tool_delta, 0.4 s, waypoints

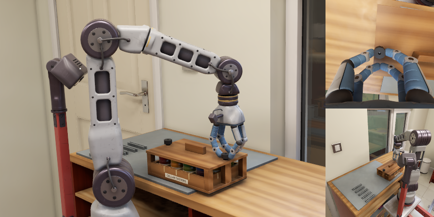R 178 491 1532, 0 100 0, -78 0 63, 20, tips 18 -18 146, 18 18 146, -18 6 141, -18 -5 142. Base. Camera 601, -1 22 98, 100 5 0

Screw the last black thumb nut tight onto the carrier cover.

R508485500500500604486t500516494i500475489m500490496r500509496 B500500500
